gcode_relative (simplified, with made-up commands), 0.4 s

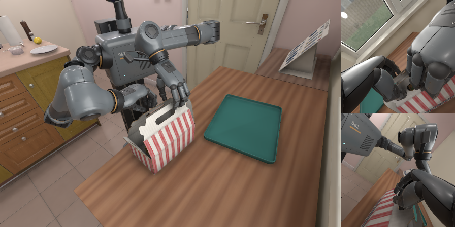R 499 -147 195, -12 41 -90, -26 87 43, 6, tips 17 36 124, 25 58 125, 6 58 125, -14 58 121. L 538 -65 201, 0 0 -100, -99 -16 0, 44, tips 17 -16 123, 26 -77 124, 6 -77 125, -15 -77 121. Base. Camera 925 -314 539, -64 41 -65, 57 82 -5

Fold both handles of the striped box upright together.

T1 G91 G1 X0.1 Y-0.8 Z0.0 A0.0 B0.0 C0.0 S6.1
T2 G91 G1 X0.9 Y0.5 Z-5.7 A0.0 B-0.1 C0.5 S38.5
T2 M100 (thumb) 0.0 -4.7 0.0
T2 M100 (index) -0.1 2.1 0.2
T2 M100 (middle) 0.0 1.2 0.4
T2 M100 (ring) 0.0 4.8 0.0
